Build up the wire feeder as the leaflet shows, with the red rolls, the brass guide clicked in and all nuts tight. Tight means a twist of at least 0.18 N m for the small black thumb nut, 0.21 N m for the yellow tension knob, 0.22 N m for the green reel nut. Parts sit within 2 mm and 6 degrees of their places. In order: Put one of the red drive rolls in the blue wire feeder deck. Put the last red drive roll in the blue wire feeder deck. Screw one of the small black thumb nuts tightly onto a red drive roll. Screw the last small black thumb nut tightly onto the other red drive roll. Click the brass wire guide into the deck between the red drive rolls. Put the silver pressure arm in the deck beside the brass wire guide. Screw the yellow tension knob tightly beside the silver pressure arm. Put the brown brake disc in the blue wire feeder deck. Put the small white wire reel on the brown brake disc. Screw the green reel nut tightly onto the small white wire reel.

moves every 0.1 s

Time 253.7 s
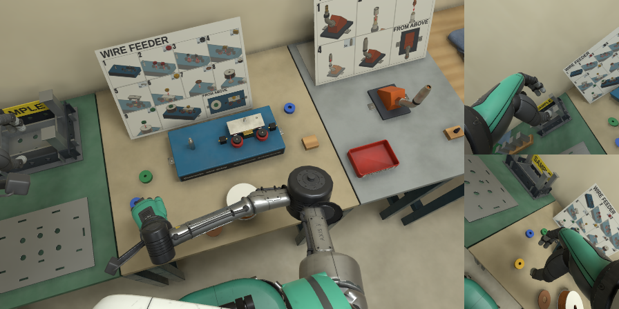C566 R442720296501600500445500583057t515511624i523583626m506583625r490540566l478539559e536680304 L397638315493593536519537409043t515482624i524424626m506424626r490460566l478461560e357648222

R496554493499498501500e502521490
R500542498e505515492
R501526501
R500512501
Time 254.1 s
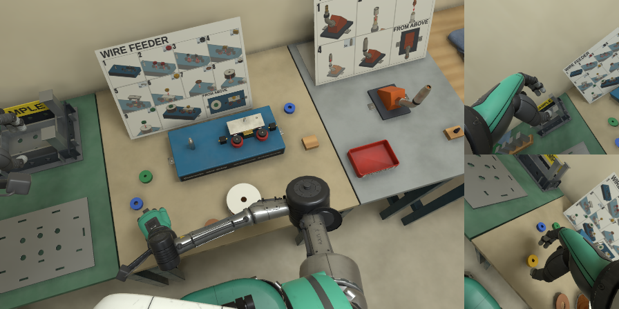C566 R441735295500600500444500583057t515511624i523583626m506583625r490540566l478539559e536687300 L397638315493593536519537409043t515482624i524424626m506424626r490460566l478461560e357649222

hold
hold
R501500500
hold
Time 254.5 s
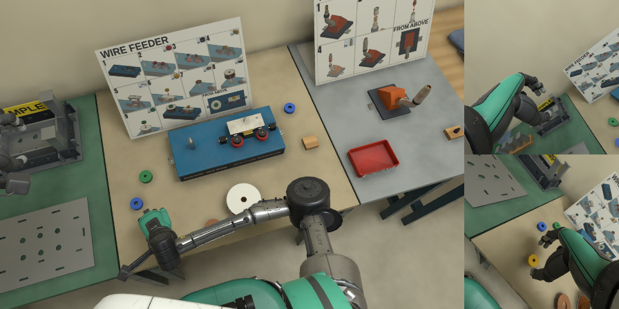C566 R441736295500600500444500583057t515511624i523583626m506583625r490540566l478539559e537687300 L397638315493593536519537409043t515482624i524424626m506424626r490460566l478461560e357649222

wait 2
R500500499t500505500i500496499m500495500
R501501498
R502503497t500505500i500495500m500495500
R503504497501501500500t500504500i500495500m500495500
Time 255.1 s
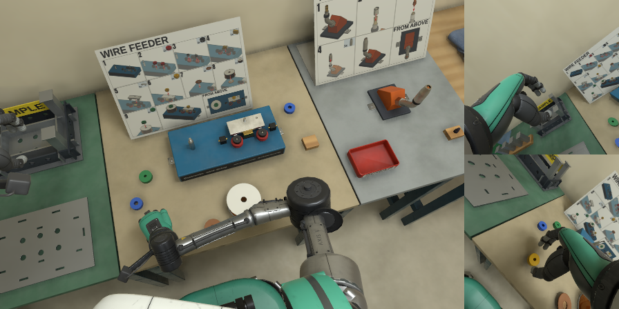C566 R441737294500600500444500583048t515515624i523579625m506578625r490540566l478539559e537688300 L397638315493593536519537409043t515482624i524424626m506424626r490460566l478461560e357649222

R502504498t500504500
R501504498t500507499i500497499m500496499r500500499
R500505499t500501500i500499500m500499500r499500500
R500505500t500506499i500497500m500496499r500500499
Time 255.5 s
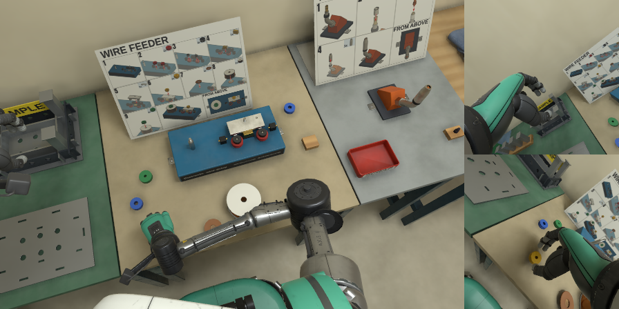C566 R442739293500600500445500583038t516521624i523574625m506574625r490540566l478539559e537689299 L397638315493593536519537409043t515482624i524424626m506424626r490460566l478461560e357649222

R500505500t499498500i500500501m500501500r500500501
R500505500
R500505500
R500505500
